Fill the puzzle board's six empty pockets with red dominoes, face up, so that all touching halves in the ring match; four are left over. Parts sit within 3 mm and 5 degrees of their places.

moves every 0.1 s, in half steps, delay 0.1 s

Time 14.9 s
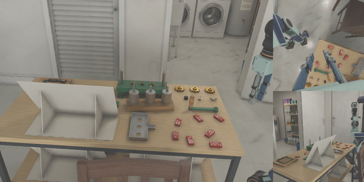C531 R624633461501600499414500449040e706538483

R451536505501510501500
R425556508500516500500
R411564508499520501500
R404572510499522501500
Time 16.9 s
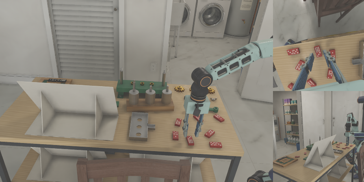C531 R567687468500600500400500496040e648585484

R500526500
R500518500
R499510499
R500504500
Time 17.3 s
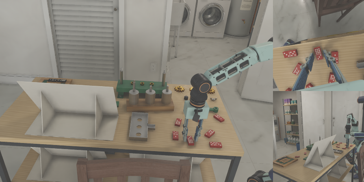C531 R567693468500600500400500496040e646587484

hold
R500500500500500500460
hold
hold
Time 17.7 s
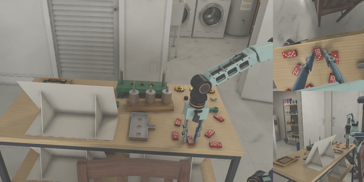C531 R567693468500600500400500496040e646588484

hold
hold
hold
hold
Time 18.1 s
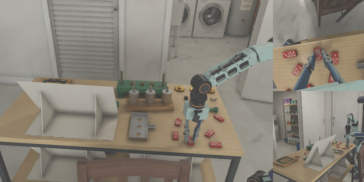C531 R567693468500600500400500496026e646588484

hold
R500470500500490500500
R500440500500478500500
R501414501500456500500
R501408501501436499500
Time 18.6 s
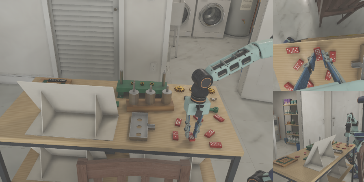C531 R567685468499600500401499484026e648585484

R500402500501428499500
R500402500500428497500
R500402500500426497500e510486513
R501404501501428499500e507490510
